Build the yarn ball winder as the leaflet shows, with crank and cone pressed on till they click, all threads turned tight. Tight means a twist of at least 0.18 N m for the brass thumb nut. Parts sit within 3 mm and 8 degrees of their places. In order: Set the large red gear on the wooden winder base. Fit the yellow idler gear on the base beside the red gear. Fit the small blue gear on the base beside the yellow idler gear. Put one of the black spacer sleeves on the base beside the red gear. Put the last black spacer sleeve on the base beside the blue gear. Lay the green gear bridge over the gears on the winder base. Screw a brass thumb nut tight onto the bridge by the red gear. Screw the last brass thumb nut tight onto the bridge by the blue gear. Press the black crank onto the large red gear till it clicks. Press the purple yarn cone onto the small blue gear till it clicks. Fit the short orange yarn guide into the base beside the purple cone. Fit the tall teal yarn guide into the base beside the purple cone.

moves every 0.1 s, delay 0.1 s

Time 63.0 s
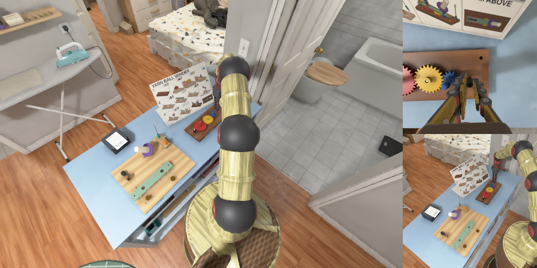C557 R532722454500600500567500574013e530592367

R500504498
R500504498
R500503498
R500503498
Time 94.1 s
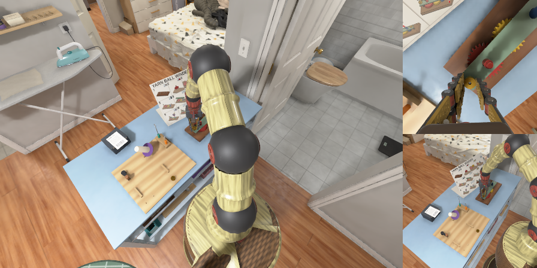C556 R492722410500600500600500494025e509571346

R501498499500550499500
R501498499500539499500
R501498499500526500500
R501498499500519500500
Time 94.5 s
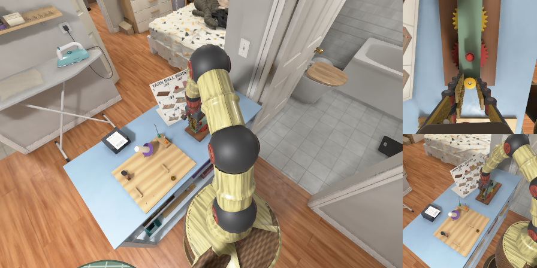C556 R493722410500600500571500429025e509571346

R501498499500517499500
R501498499501517499500
R501498499501519500500
R501498499500531500500
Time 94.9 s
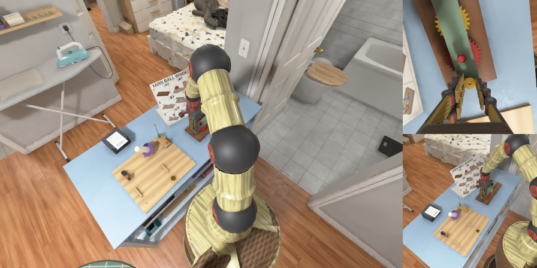C556 R493722410500600500550500413025e509571346

R501498499500545499500
R501498499500551499500
R501498499500552499500
R501497499500553500500
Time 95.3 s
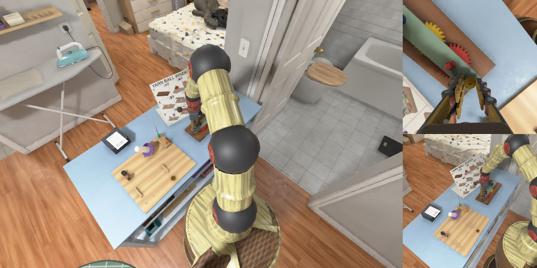C556 R493722410500600500488500401025e509571346

R501498499500553500510
R501498498500552499507
R501498498500549499500
R501498498500531499500
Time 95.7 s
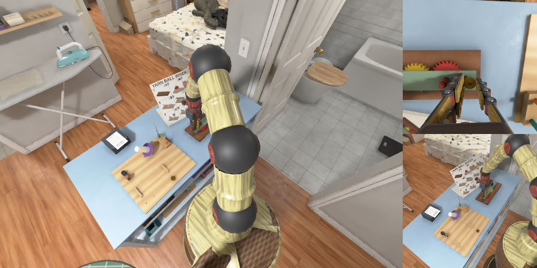C556 R493722410500600500423500436026e509571346

R500498498500512500500
hold
hold
R500498499
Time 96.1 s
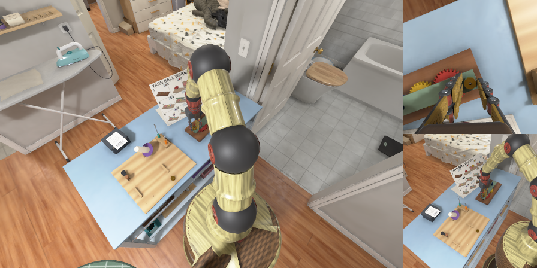C556 R492722410500600500412500452032e509571346

hold
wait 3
R500498498500497500500
R500498498500478500500
R500498499500456500500
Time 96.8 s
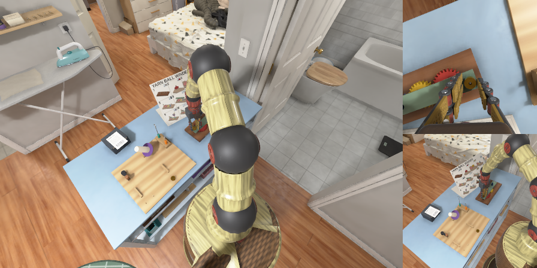C556 R493722410500600500415500448032e509571346

R500498499501445500500
R500498499501444500500
R500498498500444500500
R500498498500444500500
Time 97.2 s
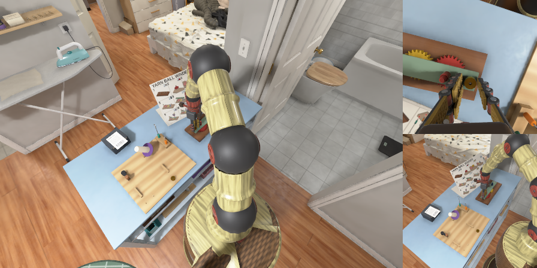C556 R493722410500600501466501406032e509571346

R500499498500444501500
R500499498500443501500
R500498499500443500500
R500498499500444500500
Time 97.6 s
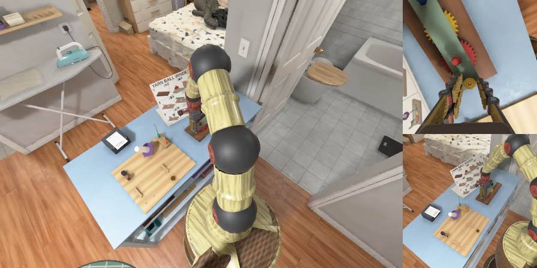C556 R492722410499600500546501411032e509571346

R500498499500444500500
R500498498500444500500
R500498499500443500500
R500498498500443500500
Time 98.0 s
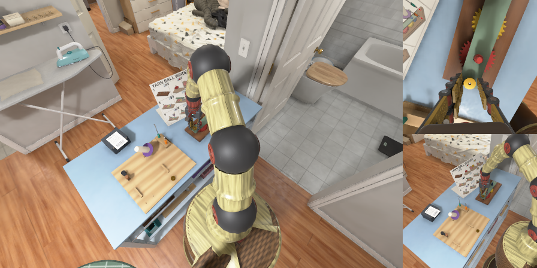C556 R492722410500600500599500484032e509571346

R500498499500444500500
R500498499500444501500
R500498499500444501500
R500499498501444500500
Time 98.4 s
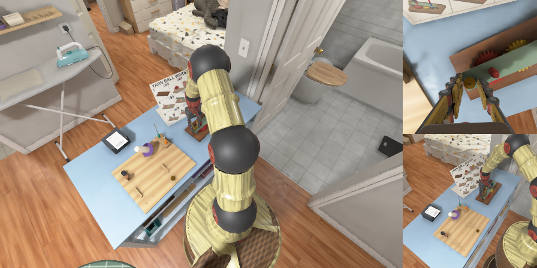C556 R492722410500600500579501561032e509571346

R500499498501444500500
R500498498500443500500
R500498499500443500500
R500498499500444500500
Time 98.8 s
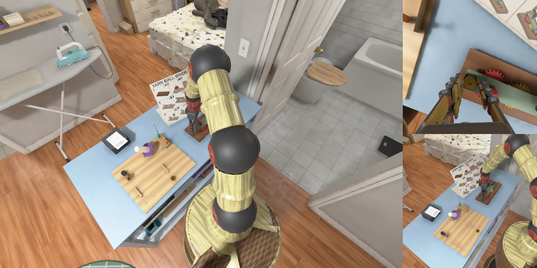C556 R492722410500600500508500600032e509571346

R500498499500444501500
R500498499500444501500
R500498498501444500500
R500498498501443500490
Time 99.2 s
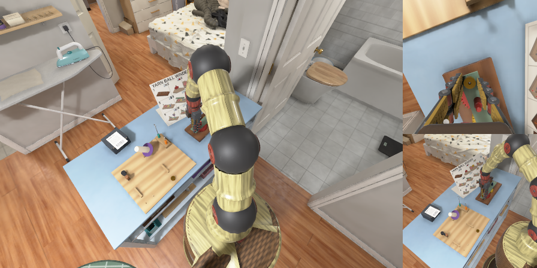C556 R492722410500600500441500581032e509571346

R500498498500443500500
R500498499500448500500
R500498499500467501500
R500498498500491500500
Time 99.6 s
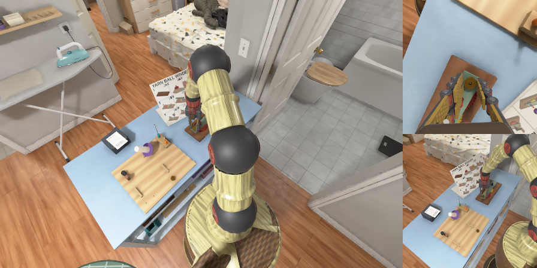C556 R492722410500600500400500506026e509571346

R501498498500521500500
R500498498500544500500
R500498498500555500496
R500498499500557499500
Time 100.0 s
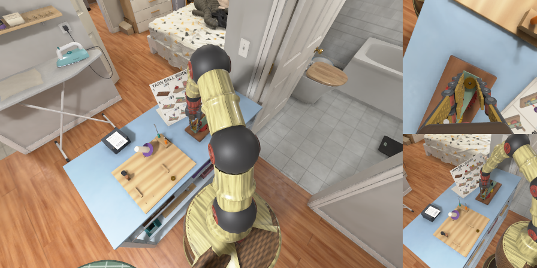C556 R492722410499600500406499533025e509571346

R500498499500556499500
R500498499500556500500
R500498499500557500500
R500498499500557500500
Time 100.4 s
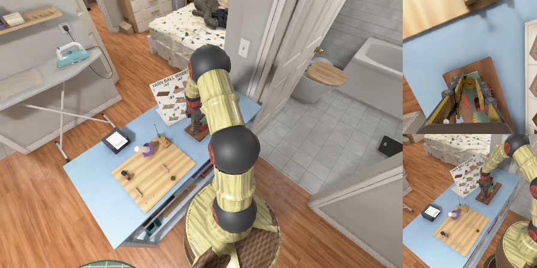C556 R492722410500600500460500592025e509571346

R500498499500556500500
R500498499500556500500
R500498499500557500500
R500498499500557500500
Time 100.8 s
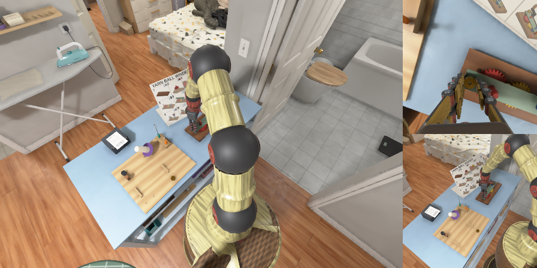C556 R492722410500600500540500592025e509571346

R500498499500556500500
R500498499500556500500
R500498499500557500500
R501498499500557500500
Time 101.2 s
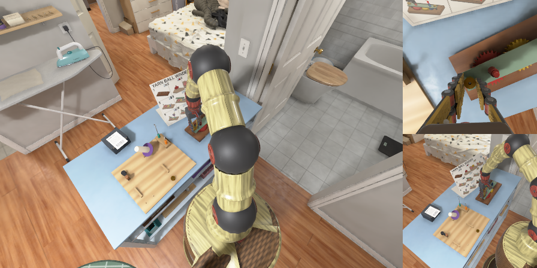C556 R492722410500600500597500523025e509571346

R501498499500556500500
R501498499500556499500
R501498499500557499500
R501498499500557500500
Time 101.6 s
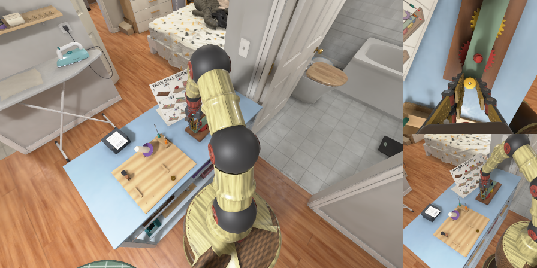C556 R493722410500600500588500453025e509571346

R501498499500557500500
R501498499500556499500
R501498499500556499500
R501498499500556499500
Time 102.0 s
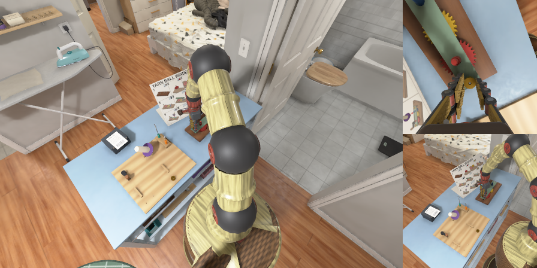C556 R493722410499600500525500403025e509571346

R501498499500557499500
R501498499500557499510
R501498499500556500507
R501498499500552500500
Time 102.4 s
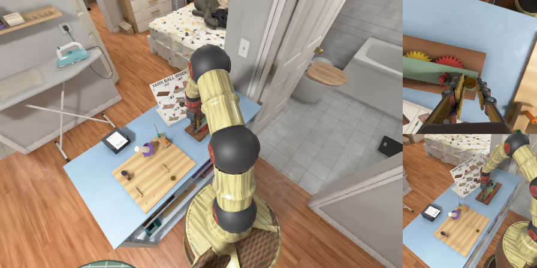C556 R493722410500600500445500416025e509571346

R501498499500534499500
hold
R499498498
R499498498500500500500
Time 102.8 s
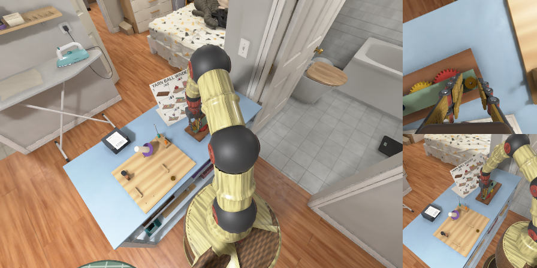C556 R493722410500600500412500453032e509571346

hold
hold
hold
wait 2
R500498498501496500500
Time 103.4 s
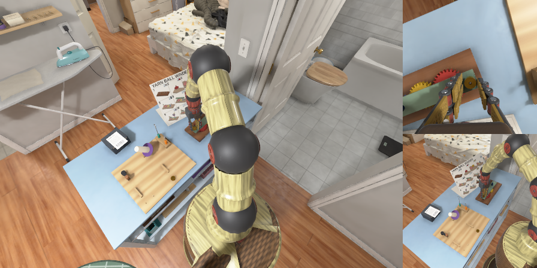C556 R492722410500600500412500453032e509571346

R500498498501477500500
R500498498500457500500
R500498499500446500500
R500498499500443500500
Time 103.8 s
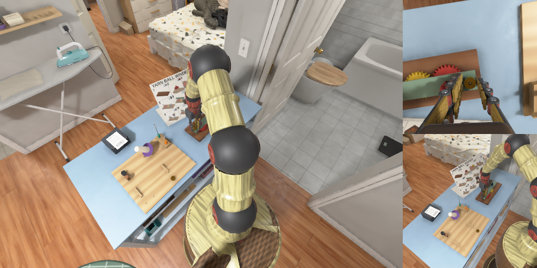C556 R492722410500600500431500428032e509571346

R500498498500443500500
R500498498500444501500
R500498498500444501500
R500498499500443500500
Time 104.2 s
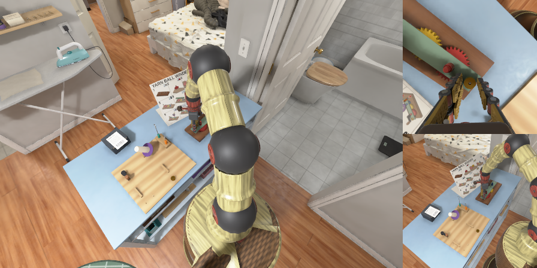C556 R492722410499600500516500401032e509571346

R500499499500443500500
R500499499500444500500
R500498499500444500500
R500498498500443500500
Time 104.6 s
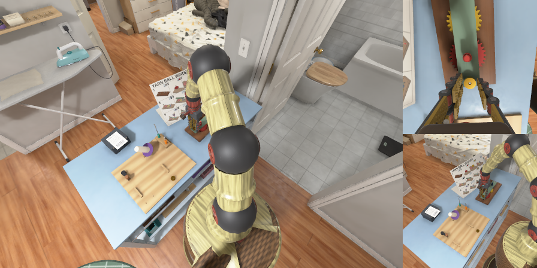C556 R492722410500600500577500437032e509571346

R500498498500443501500
R500498498500444501500
R500498499501444500500
R500498499501443500500
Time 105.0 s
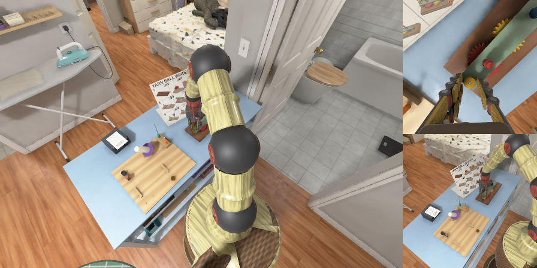C556 R492722410499600500599501514032e509571346

R500498499500443500500
R500498499500444500500
R500499499500444500500
R500499498500443500500
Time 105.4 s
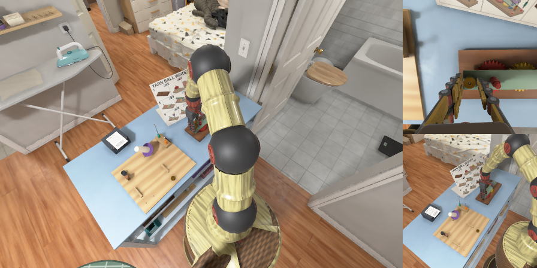C556 R492722410500600500557500582032e509571346

R500498498500443500500
R500498498500444501500
R500498499500444501500
R501498499501443500500
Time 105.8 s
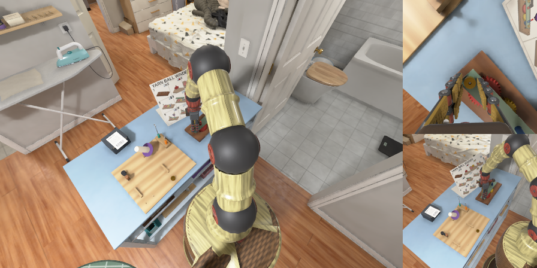C556 R492722410500600500468500595032e509571346

R500498499501443500500
R500498498500444500490
R500498498500444500500
R500498499500447501500
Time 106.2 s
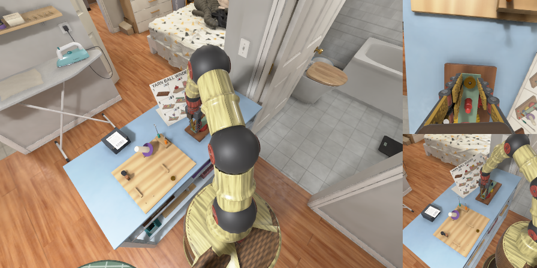C556 R492722410500600500413500550032e509571346

R500498499500466501500
R500498499500491500500
R501498498500521500500
R501498498500544500500
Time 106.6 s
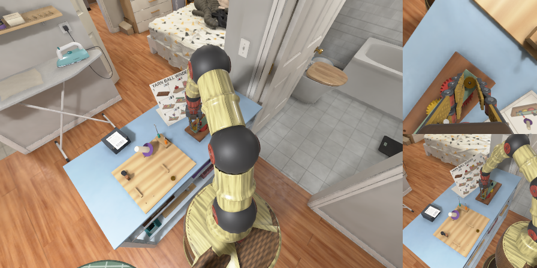C556 R492722410500600500400500503025e509571346

R501498498500555500496
R500498498500557499500
R500498498500557499500
R500498498500554500500
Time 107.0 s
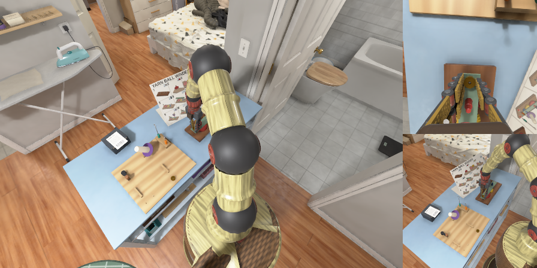C556 R493722410500600500434500575025e509571346

R500498498500541500500
R500498498500527500500
R500498498500520500500
R500498498499519500500
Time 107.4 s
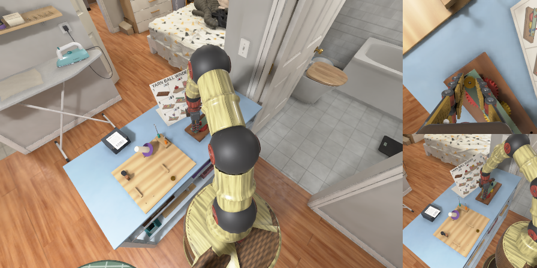C556 R493722410500600501482499598025e509571345

R500498499499519500500
R499498499500521500500
R499498499500534500500
R499498499500548500500
